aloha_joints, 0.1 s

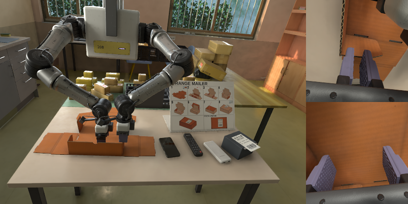R joints 73 10 -115 84 75 -61 -8, 468 0 834, 0 0 -100, -100 2 0, 80. L joints 81 23 -115 88 81 -61 -22, 521 101 885, 1 0 -100, -100 3 -1, 14. Torso joints 433. Base. Camera 1216 137 1436, -88 11 -45, 7 99 9
[1.405, 0.398, -2.009, 1.528, 1.412, -1.062, -0.389, 0.15, 1.282, 0.180, -2.013, 1.462, 1.304, -1.065, -0.138, 0.85, 0.433, 0.000, 0.000, 0.000]

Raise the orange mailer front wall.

[1.398, 0.397, -2.013, 1.522, 1.416, -1.063, -0.394, 0.15, 1.350, 0.205, -1.976, 1.498, 1.367, -1.116, -0.168, 0.42, 0.433, 0.000, 0.000, 0.000]
